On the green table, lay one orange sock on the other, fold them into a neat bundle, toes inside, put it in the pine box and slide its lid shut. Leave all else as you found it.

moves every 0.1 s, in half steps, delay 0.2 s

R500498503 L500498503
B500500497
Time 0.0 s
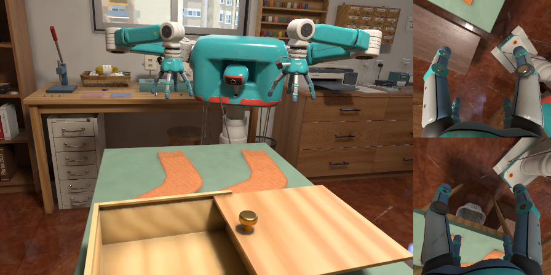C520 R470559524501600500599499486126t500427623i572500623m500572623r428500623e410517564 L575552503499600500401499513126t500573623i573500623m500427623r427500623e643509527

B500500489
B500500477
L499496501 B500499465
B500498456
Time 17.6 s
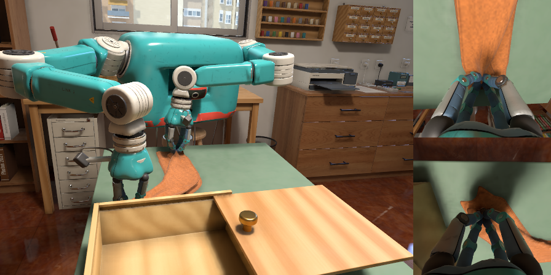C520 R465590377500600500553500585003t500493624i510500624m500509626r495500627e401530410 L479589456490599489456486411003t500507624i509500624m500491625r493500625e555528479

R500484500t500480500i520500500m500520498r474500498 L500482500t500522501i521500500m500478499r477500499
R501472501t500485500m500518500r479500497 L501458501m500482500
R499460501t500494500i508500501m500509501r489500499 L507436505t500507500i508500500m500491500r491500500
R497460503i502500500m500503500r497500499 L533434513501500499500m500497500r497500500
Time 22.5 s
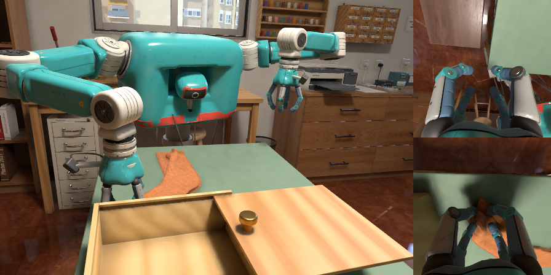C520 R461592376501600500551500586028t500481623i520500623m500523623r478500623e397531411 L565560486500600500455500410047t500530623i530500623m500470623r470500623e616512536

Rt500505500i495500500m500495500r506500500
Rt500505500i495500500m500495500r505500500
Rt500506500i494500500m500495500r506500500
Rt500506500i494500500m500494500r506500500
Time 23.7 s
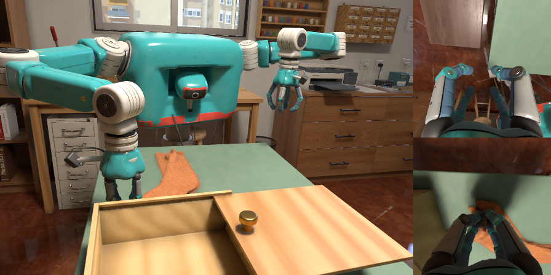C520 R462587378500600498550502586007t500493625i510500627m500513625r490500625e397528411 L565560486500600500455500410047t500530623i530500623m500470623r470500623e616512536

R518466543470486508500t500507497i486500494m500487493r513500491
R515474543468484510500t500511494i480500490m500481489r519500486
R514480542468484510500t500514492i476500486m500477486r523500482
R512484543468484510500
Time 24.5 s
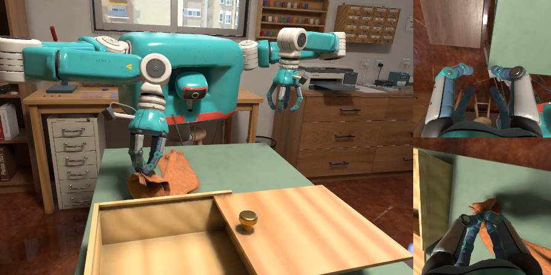C520 R470576394494589455529545584002t500497623i507500625m500512625r493500626e402523409 L565560486500600500455500410047t500530623i530500623m500470623r470500623e616512536

R520508555468488513500e577498487
R521516556470488514500e593494489
R524520556469488517500e612498495
R524524559469488517500e629490505
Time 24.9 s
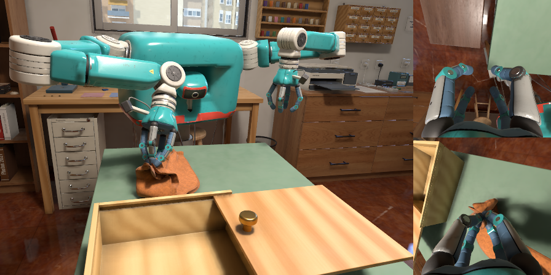C520 R474577405491575435515566574002t500497623i507500625m500512625r493500626e418522406 L565560486500600500455500410047t500530623i530500623m500470623r470500623e616512536

R524524559471488516500e652464524
R522520553472490514500e651456538
R518516543475494512500e632468547
R507508526487496506500e578482535
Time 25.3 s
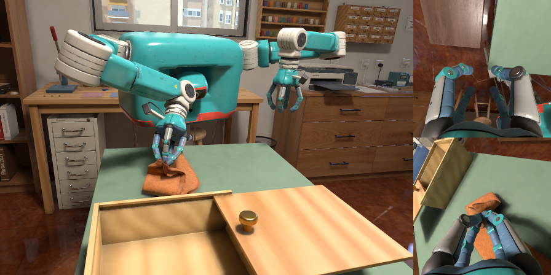C520 R479582417490557419501582558002t500497623i507500625m500512625r493500625e448517411 L565560486500600500455500410047t500530623i530500623m500470623r470500623e616512536

hold
hold
hold
R499498501500500500500
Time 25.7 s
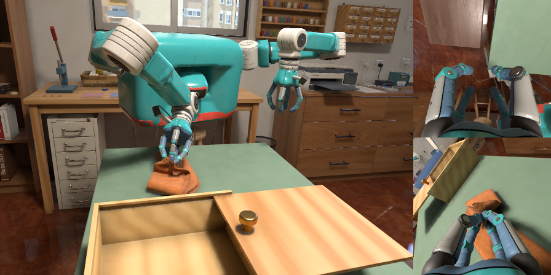C520 R481584421490550414496586550002t500497623i507500625m500512625r493500625e458514415 L565560486500600500455500411047t500530623i530500623m500470623r470500623e616512536

hold
R500498500
hold
Rt500509494i480500488m500480489r520500487
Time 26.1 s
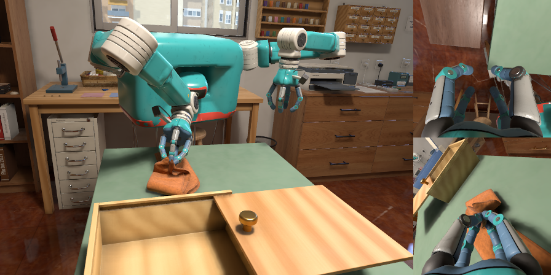C520 R481584421490550414496586550002t500497623i507500625m500512625r493500625e458514415 L565560486500600500455500410047t500530623i530500623m500470623r470500623e616511536

R500496503t500497498i494500494m500492494r506500493e506492503
R498494504t500485500i513500498m500509498r486500498e512482508
R500490506501502499500t500476502i523500499m500517499r477500499e510476508
R501482513509504498500t500479501i524500499m500519499r477500499e500472506
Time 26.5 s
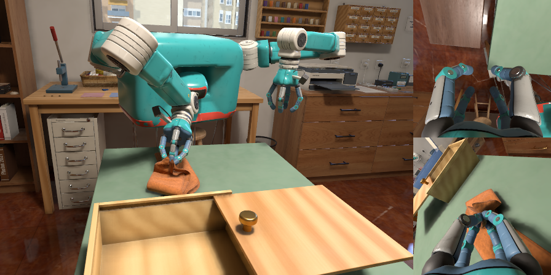C520 R481583421490550414496586551004t500495622i507500624m500512624r492500625e459512416 L565560486500600500455500410047t500530623i530500623m500470623r470500623e616511536

R502470520519508494500t500485500i516500500m500514500r484500499e488452505
R501466528529512490500t500494500i507500500m500506500r494500500e478434506
R501466531532514487500m500501500r499500500e473424509
R497478535535514487500e464448503
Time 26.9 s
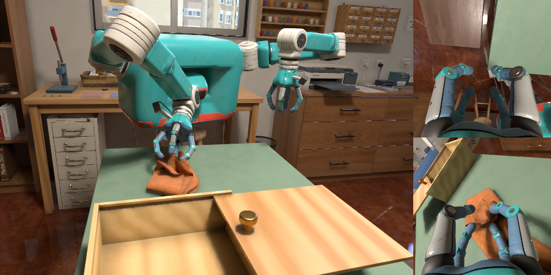C520 R481579424489558420501581559044t500472623i529500623m500530623r470500623e457502417 L565560486500600500455500410047t500530623i530500623m500470623r470500623e616511536

R495486537535514487500e457476491
R494492538535514487500i499500500
R492498539533514489500
R492500539533514489500
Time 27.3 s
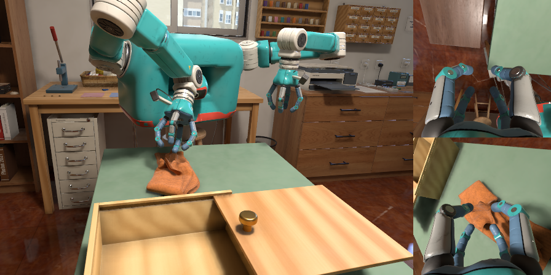C520 R481576431488576436513566574046t500470623i530500623m500530623r470500623e451495417 L565560486500600500455500410047t500530623i530500623m500470623r470500623e616512536

R492500539535514487500e451518479
R491500541535514487500e450526478
R490502539533512489500
R491502538533512489500
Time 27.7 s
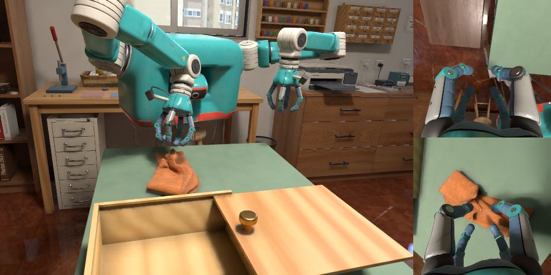C520 R479576441490592461528540587046t500470624i529500623m500530623r470500623e439498412 L565560486500600500455500410047t500530623i530500623m500470623r470500623e616511536

R492502539535514487500
R492500539532514487500
R491500535530512489500
R493500528524510491500
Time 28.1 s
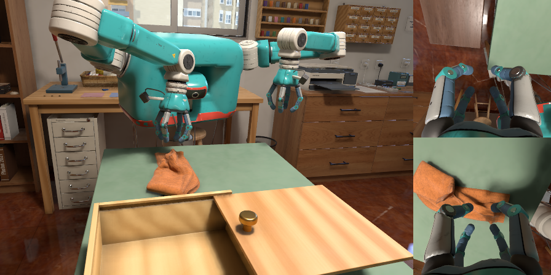C520 R478577450496599486539515591046t500470624i529500623m500530623r470500623e429502410 L565560486500600500455500410047t500530623i530500623m500470623r470500623e616511536

hold
R500498506
R501498501500500500500
hold
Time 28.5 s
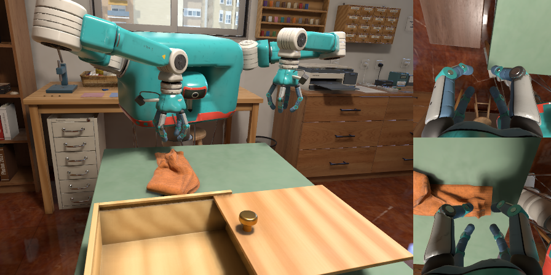C520 R477578455500600500545500590046t500470624i529500623m500530623r470500623e424504409 L565560486500600500455500410047t500530623i530500623m500470623r470500623e616511536

R497508500
R500534500
R500552500
R499554499
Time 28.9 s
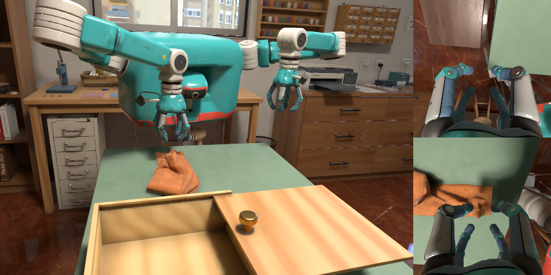C520 R477579455500600500545500589046t500470624i529500623m500530623r470500623e424505409 L565560486500600500455500410047t500530623i530500623m500470623r470500623e616511536

R499544499500500500500
R499532501
R499520501
hold
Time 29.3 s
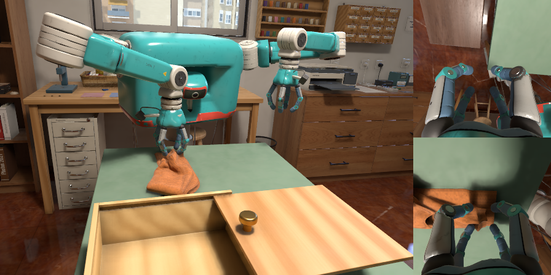C520 R477591454500600500545500590046t500470624i529500623m500530623r470500623e427515407 L565560486500600500455500410047t500530623i530500623m500470623r470500623e616511536

R499502501
hold
Rr499500501
Rt500506499i495500500m500496500r504500500
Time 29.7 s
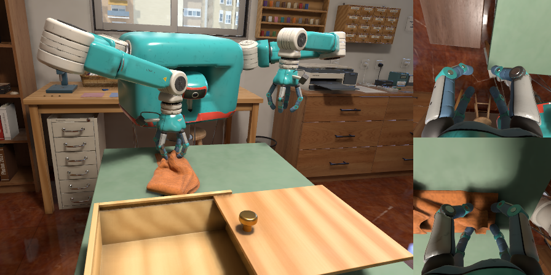C520 R477592454500600500545500590046t500470624i529500623m500530623r471500623e427515407 L565560486500600500455500410047t500530623i530500623m500470623r470500623e616511536

R499500501
Rt500506500m500496500r504500501
Rt500505500i495500500m500496500r503500501
Rt500504500i495500500m500496500r504500500
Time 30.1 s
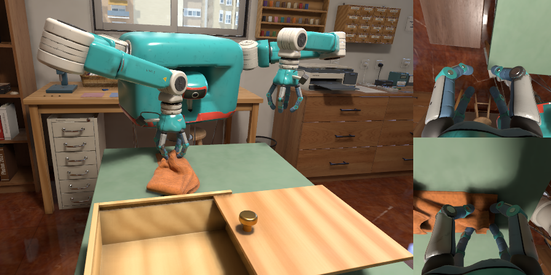C520 R477592454500600500545500590038t500475623i526500623m500527623r473500622e427515407 L565560486500600500455500410047t500530623i530500623m500470623r470500623e616511536

R499500501t500505500i495500500m500496500r504500500
Rt500505500i495500500m500496500r504500500
Rt500505500i495500500m500496500r504500500
Rt500505500i495500500m500496500r504500500
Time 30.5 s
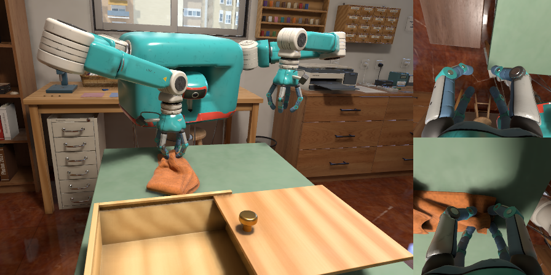C520 R477592454500600500545500590029t500480623i521500623m500523623r476500623e427515407 L565560486500600500455500410047t500530623i530500623m500470623r470500623e616511536

Rt500505500i495500500m500496500r504500501
Rt500505500i495500500m500496500
Rt500505500i495500500m500495500r504500501
Rt500506500i495500500m500495500r505500500
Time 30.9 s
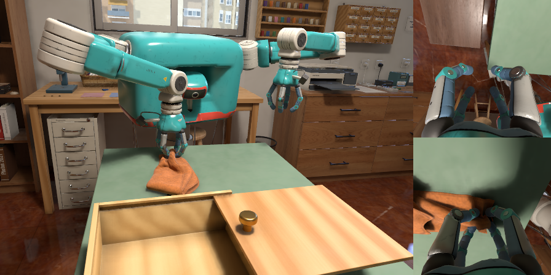C520 R477592454500600500545500590020t500486623i516500623m500519623r480500623e427515407 L565560486500600500455500410047t500530623i530500623m500470623r470500623e616511536

Rt500506500i495500500m500495500r505500500
Rt500506499i494500500m500495500r505500500
Rt500507499i493500499m500494500r506500500
R499494499t500502499i492500499m500494500r501500500
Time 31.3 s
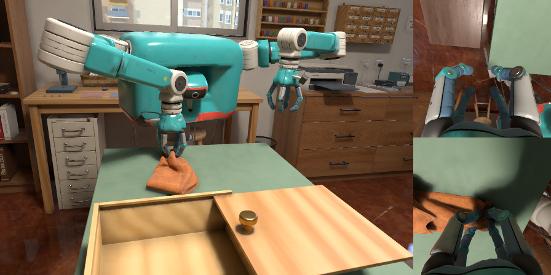C520 R477592454500600500545500590012t500490625i512500624m500515624r483500624e427515407 L565560486500600500455500410047t500530623i530500623m500470623r470500623e616511536

R500474492503500500500t500502498i497500498m500493499
R505456479507502499500m500492499
R509446465514506498500m500492499r501500499
R511448455523510498500m500491500
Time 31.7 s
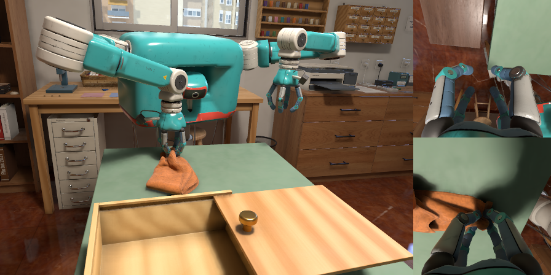C520 R477588453500600501545499590007t500490624i511500625m500511625r483500624e423512407 L565560486500600500455500410047t500530623i530500623m500470623r470500623e616511536

R507456451528514499500m500490500
R502464449533516500500i496500498m500488498r504500498
R499472452535516500500t500507496i490500495m500487491r510500495
R498478453535516500500t500511494i484500491m500482486r516500492
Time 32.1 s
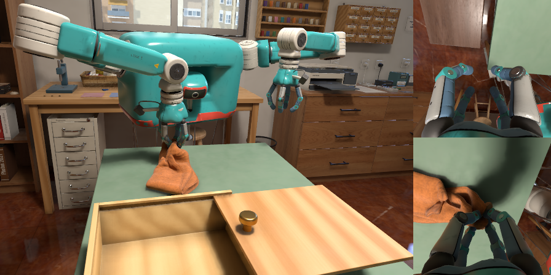C520 R479579443502598519552483584004t500490624i511500624m500508628r483500624e410509409 L565560486500600500455500410047t500530623i530500623m500470623r470500623e616511536

R497482452534516502500t500514492i481500489m500479483r518500491
R498486448534518502500e490514501
R501496445535516503500m500480486
R501504439534514504500
